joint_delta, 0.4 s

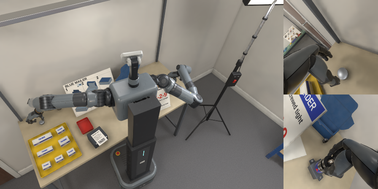R joints -48 45 39 122 91 -70 -54, 279 -499 989, 0 -1 -100, 80 60 0, 35, tips 16 17 124, 26 69 125, 6 68 125, -14 43 56. L joints 52 97 -98 76 -114 39 -84, 401 683 924, 0 0 -100, -20 -98 0, 71, tips 17 -3 124, 28 -90 125, 6 -90 125, -13 -40 66. Torso joints 784. Base. Camera -695 363 2290, 56 -32 -76, -44 -89 5

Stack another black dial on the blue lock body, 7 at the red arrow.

R506497483489490510490485t502520496i499491498m500491497r500500500 L501500500501499501501501t500501500i500500499m500500500r500500500 B500500500
